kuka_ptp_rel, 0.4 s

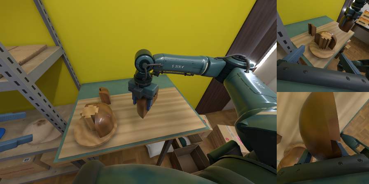R joints 87 47 -83 116 -87 95 122, 396 -167 168, -2 2 -100, -80 -60 0, 62. L joints 60 92 -65 124 -45 40 -57, 402 236 229, 37 -78 -50, -90 -43 0, 110. Torso joints 429. Base. Head -22 40. Camera 108 -32 516, 70 -29 -65, -38 -93 0

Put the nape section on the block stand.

R: PTP_REL {A1 4.81, A2 -16.47, A3 0.38, A4 -9.68, A5 3.81, A6 2.27, A7 -5.25}
R: GRIP(52.0)
L: PTP_REL {A1 0.45, A2 0.07, A3 0.31, A4 0.05, A5 -0.08, A6 0.44, A7 0.67}
SET_torso({t1 -3.7})
